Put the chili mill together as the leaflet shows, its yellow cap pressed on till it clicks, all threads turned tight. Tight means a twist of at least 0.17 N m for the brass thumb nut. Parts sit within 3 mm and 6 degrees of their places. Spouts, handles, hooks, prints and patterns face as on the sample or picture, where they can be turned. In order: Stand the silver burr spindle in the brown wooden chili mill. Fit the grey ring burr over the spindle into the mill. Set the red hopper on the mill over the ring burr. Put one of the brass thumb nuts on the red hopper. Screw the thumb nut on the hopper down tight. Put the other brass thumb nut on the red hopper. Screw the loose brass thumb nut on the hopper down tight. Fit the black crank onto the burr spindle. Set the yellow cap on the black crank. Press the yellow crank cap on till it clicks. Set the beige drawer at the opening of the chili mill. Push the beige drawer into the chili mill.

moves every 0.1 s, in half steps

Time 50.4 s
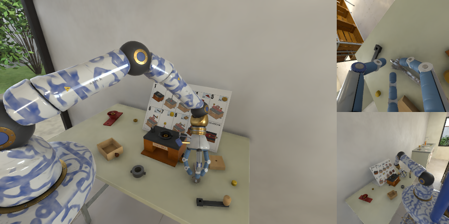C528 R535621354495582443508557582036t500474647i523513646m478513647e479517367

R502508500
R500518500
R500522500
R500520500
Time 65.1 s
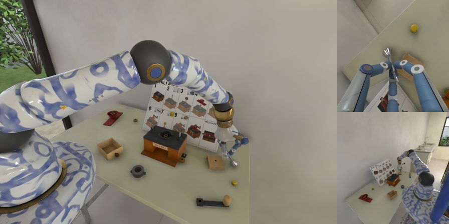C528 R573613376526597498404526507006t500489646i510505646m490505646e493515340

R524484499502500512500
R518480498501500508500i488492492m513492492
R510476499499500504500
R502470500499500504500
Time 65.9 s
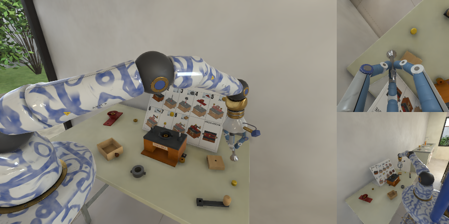C528 R575603375517599499402517507006t500489646i509505645m490505646e495521339

hold
hold
hold
hold
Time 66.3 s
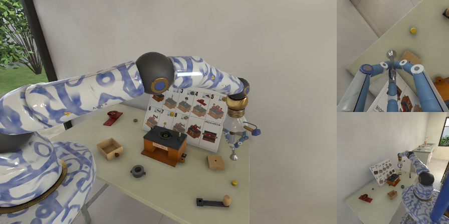C528 R575603376516599499402516507006t500489646i509505645m490505646e495521339

R498482500500502500500
R494466501
R477452507502506502500
R460446513504510502500
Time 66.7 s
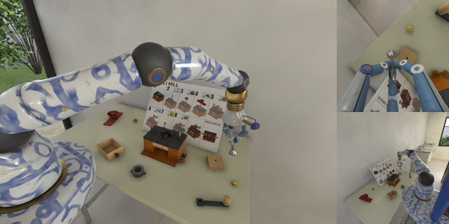C528 R572595377515599499402515511006t500489646i509505645m490505646e494516339

R445452517503512504500
R437464520503514506500
R432474524503516506500i488493493m514494492
R428476525505516507500
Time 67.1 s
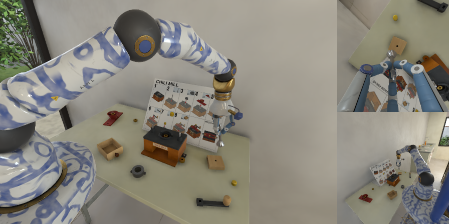C528 R558588382512599501403511522006t500489646i510505645m490505646e487502337

R430478525505516507500
R432478526505518509500
R430478527505520509500
R430478527505520509500
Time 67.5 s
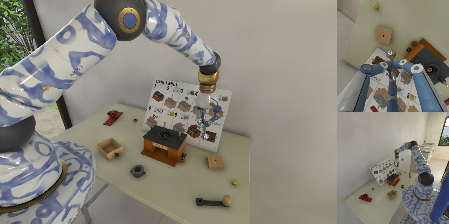C528 R543583388507600503407505536006t500489646i510505646m490505646e480492337

R432476528505520509500
R434474528503520508500
R434474528503520508500
R432476528503518508500
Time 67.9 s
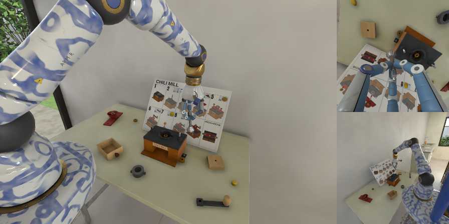C528 R528578394502600505413499549006t500489646i510505646m490505646e473485338

R432478526503516508500
R431482523503516508500
R427492519503516508500
R428506513503514506500
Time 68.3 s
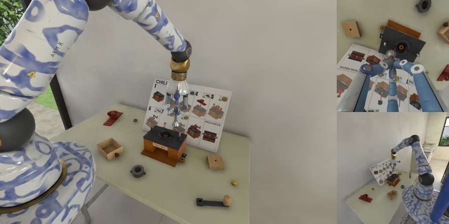C528 R512576399497600507420493560006t500489646i510505646m490505646e466479338

R439528504501510506500
R456544498501506504500
R476544495499504504500
R490532497500502502500
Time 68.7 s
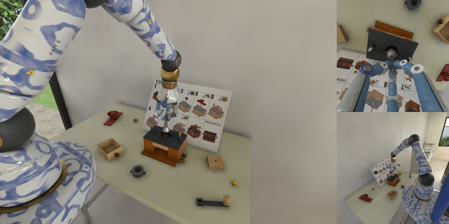C528 R504585398495600508423491563006t500489646i510505646m490505646e464478339

R498516500
hold
hold
hold
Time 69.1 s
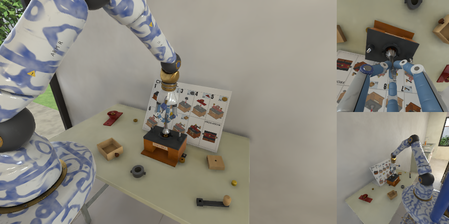C528 R504586399495600508423491563006t500489646i510505646m490505646e465479340

hold
R500498500500504500500
R502500500502508502500
R502500502501512504500
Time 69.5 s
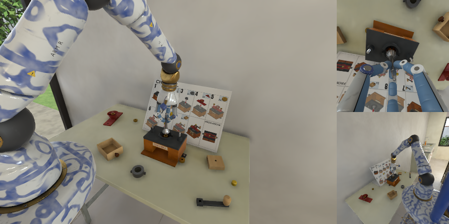C528 R504586399494599509426490566006t500489646i510505646m490505646e465479340

R502500502499514504500
R500504502499510504500
R500506500
R500508500
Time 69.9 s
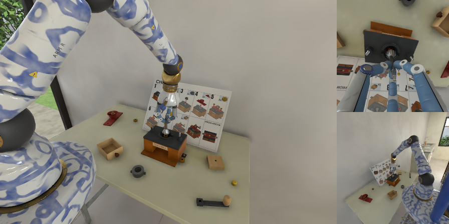C528 R504587399492599509430488570006t500489646i510505646m490505646e466480340

R500508500
R498510500
R498508500
R500508500
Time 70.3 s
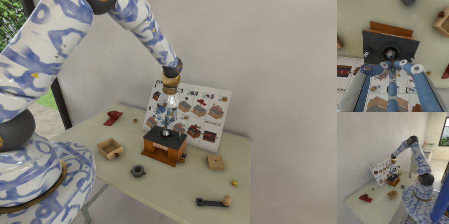C528 R504590399492599509430488570006t500489646i510505646m490505646e467480341

R500508500
R500510500
R500510500
R500508500
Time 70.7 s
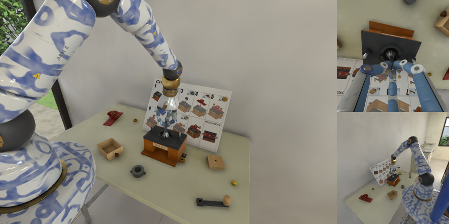C528 R504592399492599509430488570006t500489646i510505646m490505646e468482341

R500508498
R500508498
R500498500
Ri488494493m513492492
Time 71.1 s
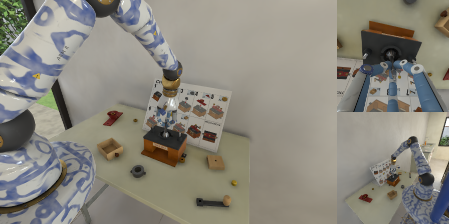C528 R504592399492599509430488570006t500489646i510505646m491505646e468482341

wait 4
Rt500505498i493496496m507496496
R500498500t500501500i499500500m501500500
Rt500499500i501500500m499500500
Rt500499500i501501500m499501500
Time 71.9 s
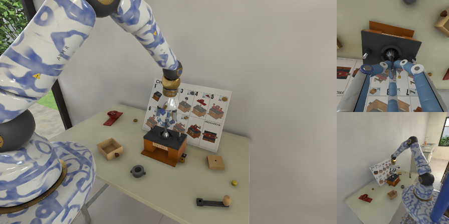C528 R504592399492599509430488570009t500487646i511506646m489506646e468482341

Rt500498499i502501499m499501499
Rt500497499m498501499
Rt500494500i505503500m495503500
Ri505503501
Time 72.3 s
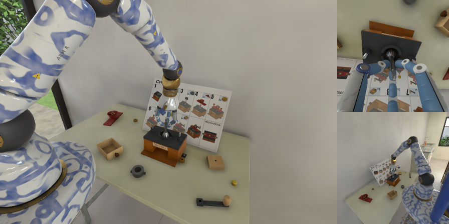C528 R504592399492599509430488570017t500483646i514508646m486508646e468482341

R500496500
R500480500t500493501i507504501m493504501
R498462500t500488500i511507500m489507500
R498446500t500484500i514509500m486509500
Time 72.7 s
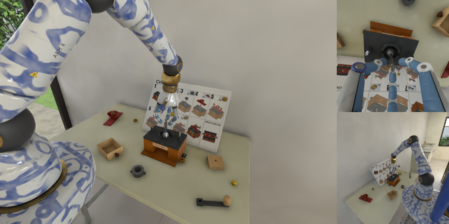C528 R504586399492599509430488570038t500473647i523513646m477513646e466480340

R498438498500502500500t500485500i513508500m487508500
R492444487500508500500
R483458476498514500500
R467492456496522501500m498501500
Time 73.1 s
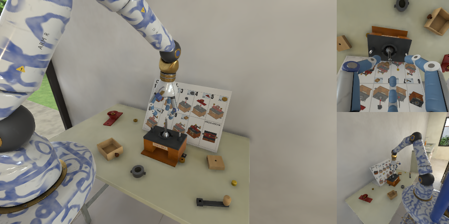C528 R501576395494599509436489576062t500460647i534519647m467519646e459474336

R453524440496532501500
R446544431494540499500
R445554428492546499500
R447560429494550499500
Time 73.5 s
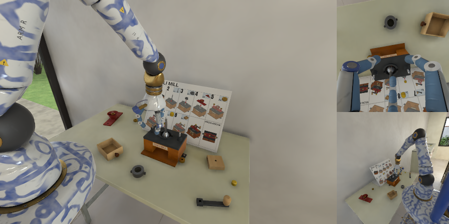C528 R489586380497600506463493593063t500460647i534519647m466520646e451469333

R448562431494552499500
R448564433494550499500
R450570437494548497500
R460574449496540498500
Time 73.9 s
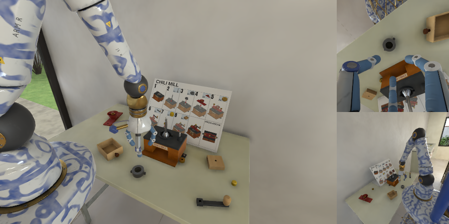C528 R479601366500600504499496600063t500460647i534519647m466520646e448468334

R471574462496532499500
R483560478496522499500
R493540491498512498500
R496520498
